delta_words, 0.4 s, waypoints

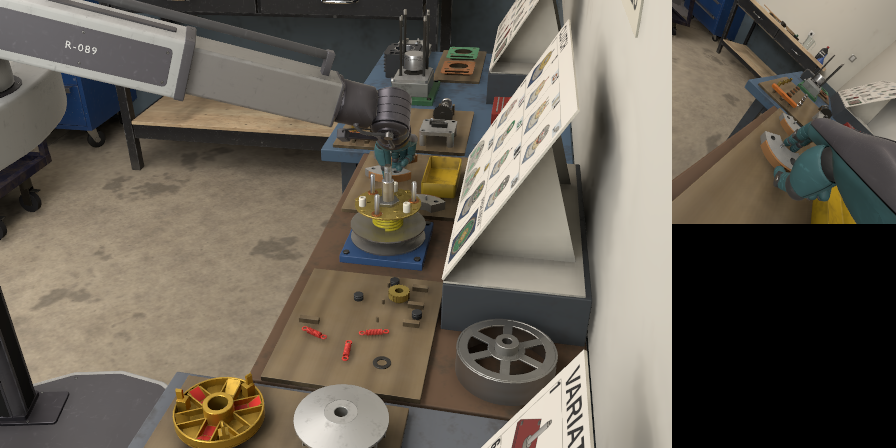R 79 637 1288, 2 99 10, 13 -11 99, 39, tips 16 45 120, 21 99 121, 4 99 123, -9 27 80, -17 28 72. Base. Camera 660, -2 50 87, 100 4 0

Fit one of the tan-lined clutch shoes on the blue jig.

R down 5 open 1t500499499i500500500m500500500r500499498l501501501 B500500500
